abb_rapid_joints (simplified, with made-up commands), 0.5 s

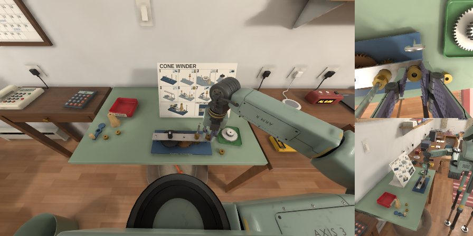R joints 93 102 -79 133 -74 90 52, 536 -138 78, 0 0 -100, -17 -98 0, 22. Torso joints 575. Base. Head 1 49. Camera 234 1 542, 66 1 -75, 1 -100 0
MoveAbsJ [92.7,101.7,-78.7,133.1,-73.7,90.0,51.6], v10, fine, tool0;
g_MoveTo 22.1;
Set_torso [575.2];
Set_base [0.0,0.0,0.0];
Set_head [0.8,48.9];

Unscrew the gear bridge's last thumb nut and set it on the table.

MoveAbsJ [91.0,95.0,-76.0,133.0,-76.6,96.8,-12.8], v60, fine, tool0;
g_MoveTo 12.4;
